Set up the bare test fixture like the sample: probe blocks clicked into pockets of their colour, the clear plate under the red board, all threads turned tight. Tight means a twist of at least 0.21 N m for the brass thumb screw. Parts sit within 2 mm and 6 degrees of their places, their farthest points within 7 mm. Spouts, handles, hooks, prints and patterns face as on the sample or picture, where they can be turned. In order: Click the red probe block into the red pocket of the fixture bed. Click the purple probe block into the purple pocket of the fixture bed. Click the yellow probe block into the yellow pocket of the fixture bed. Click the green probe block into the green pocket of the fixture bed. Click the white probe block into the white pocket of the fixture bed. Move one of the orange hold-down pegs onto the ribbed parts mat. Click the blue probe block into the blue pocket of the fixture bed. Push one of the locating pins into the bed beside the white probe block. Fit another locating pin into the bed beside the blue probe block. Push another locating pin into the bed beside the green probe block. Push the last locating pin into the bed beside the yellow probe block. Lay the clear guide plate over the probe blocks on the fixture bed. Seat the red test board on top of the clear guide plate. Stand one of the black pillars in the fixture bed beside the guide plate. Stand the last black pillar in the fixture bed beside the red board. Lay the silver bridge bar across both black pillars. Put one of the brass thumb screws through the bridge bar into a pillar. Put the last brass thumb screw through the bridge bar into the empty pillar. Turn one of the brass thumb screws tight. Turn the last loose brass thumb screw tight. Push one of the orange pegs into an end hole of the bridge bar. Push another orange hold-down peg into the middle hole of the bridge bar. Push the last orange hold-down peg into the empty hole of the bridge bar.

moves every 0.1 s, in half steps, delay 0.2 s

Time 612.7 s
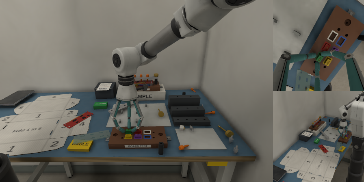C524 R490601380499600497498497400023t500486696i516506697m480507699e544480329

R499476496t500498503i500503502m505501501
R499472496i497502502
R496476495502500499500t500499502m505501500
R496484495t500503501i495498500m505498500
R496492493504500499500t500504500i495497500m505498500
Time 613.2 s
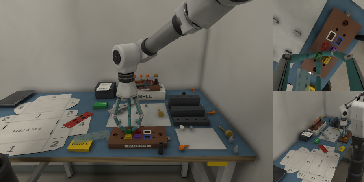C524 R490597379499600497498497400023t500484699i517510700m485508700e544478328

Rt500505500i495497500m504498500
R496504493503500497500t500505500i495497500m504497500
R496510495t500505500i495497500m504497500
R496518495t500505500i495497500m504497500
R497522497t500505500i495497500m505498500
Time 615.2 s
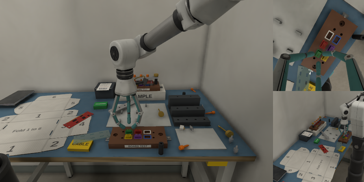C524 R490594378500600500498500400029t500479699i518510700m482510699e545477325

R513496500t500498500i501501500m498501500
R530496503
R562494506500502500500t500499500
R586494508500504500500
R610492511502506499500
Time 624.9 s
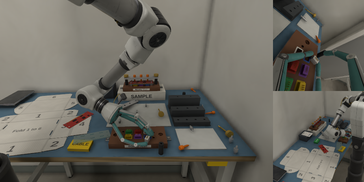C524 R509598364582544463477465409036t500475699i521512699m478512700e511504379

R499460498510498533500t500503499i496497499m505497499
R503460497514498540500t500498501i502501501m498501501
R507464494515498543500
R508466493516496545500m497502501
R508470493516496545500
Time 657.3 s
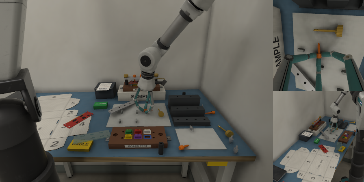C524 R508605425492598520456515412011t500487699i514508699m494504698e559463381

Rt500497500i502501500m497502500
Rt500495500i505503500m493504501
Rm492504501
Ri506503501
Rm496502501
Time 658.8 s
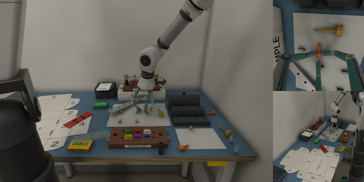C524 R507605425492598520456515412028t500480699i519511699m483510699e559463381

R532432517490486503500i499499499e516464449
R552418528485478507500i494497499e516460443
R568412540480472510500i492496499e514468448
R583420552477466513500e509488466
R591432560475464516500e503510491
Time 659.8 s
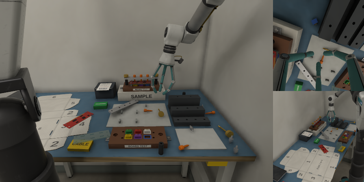C524 R532584437479598493485490402033t500477699i520512700m480512699e562458372

R583552552483466520500
R563550542488472516500
R545540530493480511500
R524522518498488507500
R510510505501494502500
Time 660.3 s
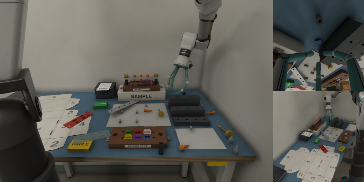C524 R550592447468590472512474404033t500477699i520512700m480511699e552473395

hold
hold
R498496494
hold
R498500492
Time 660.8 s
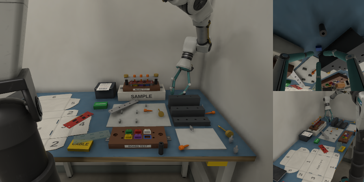C524 R553595450466589469518474405033t500477699i520512700m480512699e547479401

R495508489
R492522486500502500500
R489534484500504500500
R487540485
R489538484500504500500
R490532486
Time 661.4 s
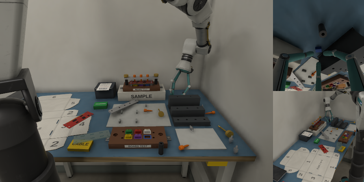C524 R552598449466589469517474405033t500477699i520512700m480511699e546480402

R492522488
R493512492
hold
hold
hold
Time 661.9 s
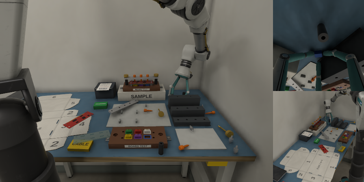C524 R551605447466589470516474405032t500478699i520512700m480511699e545484403

Rt500503501i495497500m504497500
hold
Rt500504501i495497500m504498500
Rt500500501i499499500m504498500
Rt500503499i496497498m503498499
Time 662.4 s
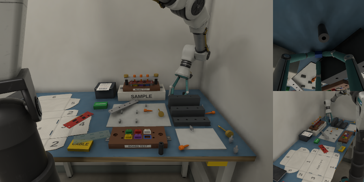C524 R551605447466589470515474405025t500481700i517510700m484509699e545484403

Rt500507497i490493496m508496497
Rt500511496i486491494m511493495
Ri487490495m510494496
R496492495t500506498i494490497m502499499
R496482495m501500500
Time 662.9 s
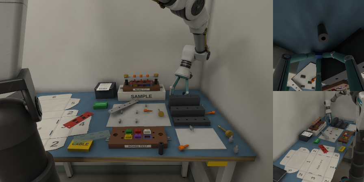C524 R551606447466589470516474405015t500484698i513511699m492504697e545484403

R496466495
R498448494i494490497
R496432495
R493422490500502500500
R484422480500504500500
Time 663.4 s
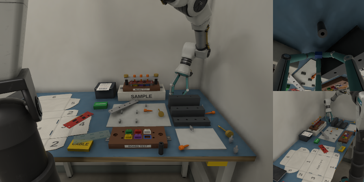C524 R551601447466589470515474405016t500483699i513510699m492505697e546481401

R469428459500508500500i495489497
R451442440500510500500
R433460418502514499500
R419478405502516501500t500506499i496492498m499500500e542456416
R412494395502516501500t500505499i496493498m499501500e533464421
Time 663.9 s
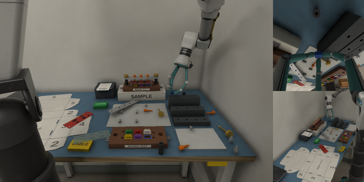C524 R545587441465589472511474404016t500482699i515509699m492504697e555469390

R408506394501516502500i496494498m498501501e525472432
R409518394501516502500e518474442
R411528397501516502500e513482454
R416540400501516502500
R422548409501516502500
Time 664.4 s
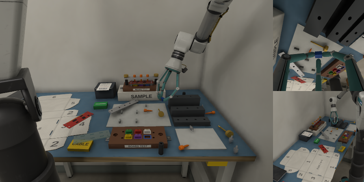C524 R528588421463590477500476403018t500482699i515509699m491505698e562460373

R435554423501514502500
R449552442501512502500
R468544464
R484530480
R493516492
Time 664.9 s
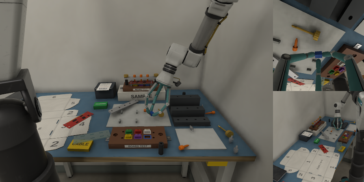C524 R514599405460590481491476403018t500482699i515509699m490505698e563459370

hold
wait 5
R498496501
hold
hold
hold
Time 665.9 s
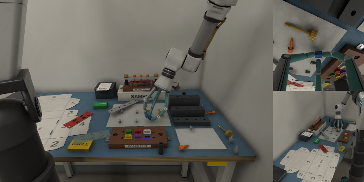C524 R513602404459589482490476403018t500482699i515509699m490505698e562461372

R496500499
R496504499
R496506499
R496508499e495502518
R495508497
R495506497
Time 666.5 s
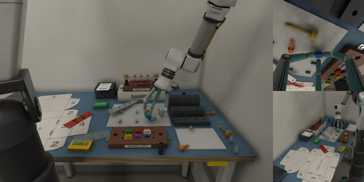C524 R512602404459589482490476403018t500482699i515509699m490505698e562461373

hold
R498500499
hold
hold
hold
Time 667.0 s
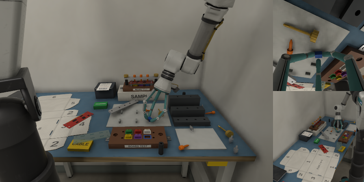C524 R512604404459589482490476403018t500482699i515509699m490505698e561461375

Rt500502499i498497499
Rt500501500i500500501
Rt500499500i501500500m499501500
Rt500498500i501500500m498501500
Rt500497500i502501499m497502500
Rt500497500m497502500
Rt500495500i504502500m492505501
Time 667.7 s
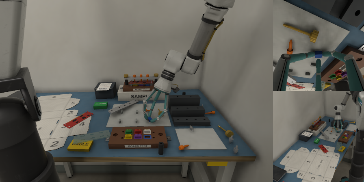C524 R512604404459589482490476403021t500481699i517510700m490506698e561462375

Rt500497500m492504501
Ri503501500m493504501
hold
Rm498501501
Rt500499500
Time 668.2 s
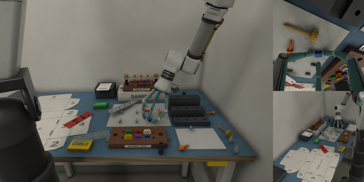C524 R512604404459589482490476403034t500476699i521512699m480511699e561462375

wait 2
R495496497504500493500t500502500i497498499m503498499
R493496496506498486500t500506499i492495498m509495498
R488496493511496476500t500510497i487493496m514492496
R485496492515494466500t500499501i502502501m498502501
R481494491520494461500t500496502i507503502m493504502
R479494492521494458500t500495502i509503502
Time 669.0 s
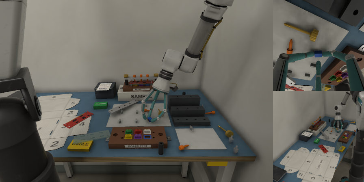C524 R512604404465592484489479403022t500480698i515509698m487508697e561460375

R481498491520494461500i503501501e483498541
R484502496518494463500
R491504498515496473500t500501500i499500500
R494504502511498482500t500501500
R498502501505500490500
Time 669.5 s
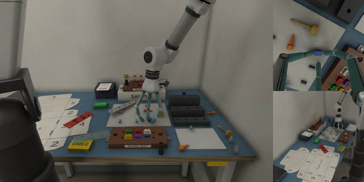C524 R510604402492600496491495401035t500476700i522512700m480512699e559457382

hold
R498500499
hold
hold
hold
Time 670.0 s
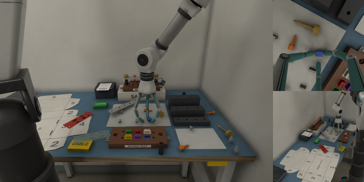C524 R510605403500600500491500400035t500476700i521512700m480512699e558459384

hold
R499498496
R501500496
hold
R499498496
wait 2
Rt500506500i496497500m504498500
Ri491495500
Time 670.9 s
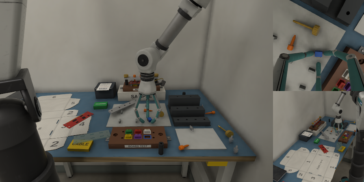C524 R511605403500600500491500400035t500476700i521512700m480512699e558459384

Rt500506500i496497500m504498500
Rt500501500i499500500m504498500
Rm504498500
Rt500504498i494496498m503498499
Rt500509497i489493496m507496497
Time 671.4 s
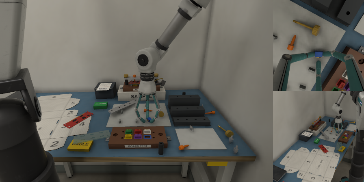C524 R510605403500600500491500400024t500482700i517510700m485509699e558459384

Rt500512496i484490494m511494495
R498494499i486489495
R496482501t500511497i488487495
R491464511t500509498i491488496m503498500
R483442526t500507498i493489497m501500500
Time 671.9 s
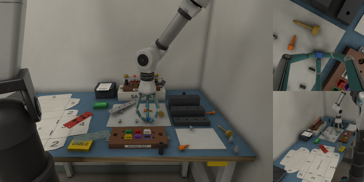C524 R510605403500600500491500400015t500484699i513511699m492505696e558459384

R473426548i493488497
R461420572
R452426590
R444442607
R442460612t500508498i491488496
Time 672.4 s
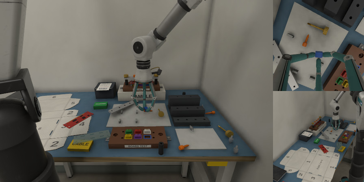C524 R506593412500600500491500400016t500484699i515510700m492505697e559455381

R440480612
R446494600t500509497i490487495m502499499
R457502578
R470504553
R483504526m502499499
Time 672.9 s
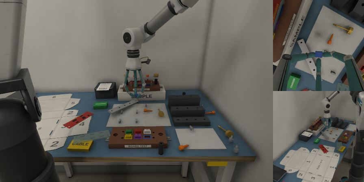C524 R495587434500600500491500400016t500484699i515510700m493505697e555463390

Rt500510497
R498498501502500499500i489486495m503499499
hold
hold
Ri489486494
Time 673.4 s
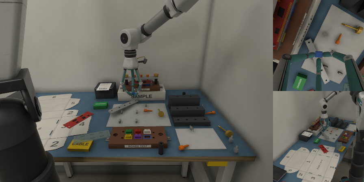C524 R493588440500600500491500400015t500484699i515510700m493505696e553468394

B500503494
R499498496t500511497i488485494m503499499 B501507482
B502511468
B503515456
B504519445
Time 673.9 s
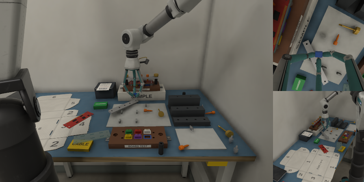C524 R496588437500600500488500401015t500484699i515509699m494505696e553468391

B505523436
B505524430
B506525426
B506525425
B506525426
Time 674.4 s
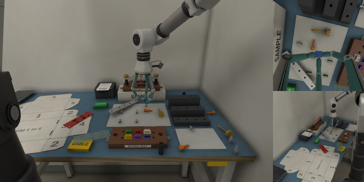C524 R509588416500600500466500406015t500484699i515509699m494505696e556468360

Rm502499500 B505524430
B504521437
B504518447
B503514458
B502510470
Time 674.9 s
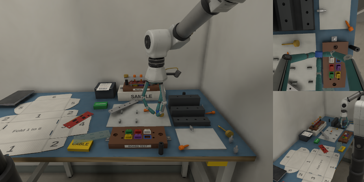C524 R519588389500600500443500418015t500484699i515509699m493505697e550468322

B501505484
hold
hold
hold
hold
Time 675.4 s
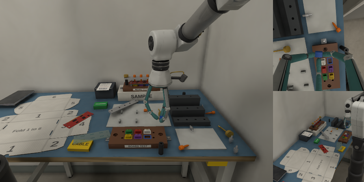C524 R521588381500600500436500423015t500484699i515509699m493505697e545468309

hold
Rt501511497m501499499
hold
hold
hold
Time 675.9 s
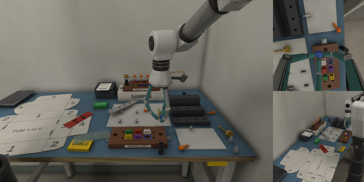C524 R521588381500600500437500423015t500484699i515509699m493505697e545468309

hold
R495498497497498503500
R488498495494494508500
R479496494490486516500
R470496492488482522500
R464496490485476527500
R457498488483474532500
